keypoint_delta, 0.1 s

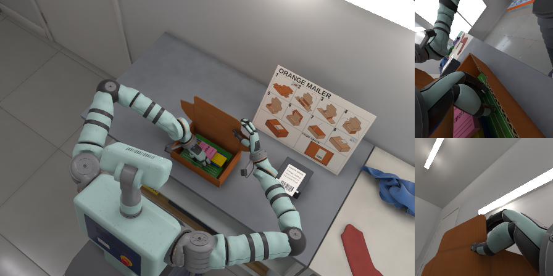R 126 1239 733, -73 1 68, 32 -88 35, 30, tips 13 18 105, 18 61 105, 4 61 105. L -14 1452 690, 3 100 4, -84 1 54, 29, tips 13 -19 105, 18 -61 106, 3 -61 105. Base. Camera 2300, 1 87 48, 100 -1 0

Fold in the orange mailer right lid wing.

R497502498509498509498500496i500499500m500500500 L499513502483501510516501489t502514500i500489501m500500500 B500500500
